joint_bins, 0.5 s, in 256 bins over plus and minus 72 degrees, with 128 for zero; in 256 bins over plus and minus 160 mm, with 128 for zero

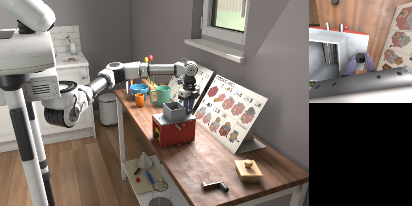R joints -46 100 91 72 80 92 -135, 846 103 149, -1 0 -100, 95 32 -1, 25. Torso joints 674. Base. Camera 221 -988 716, 34 86 -39, 93 -38 -1

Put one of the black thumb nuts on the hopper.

128 126 125 128 131 130 217 0 128 128 128 128
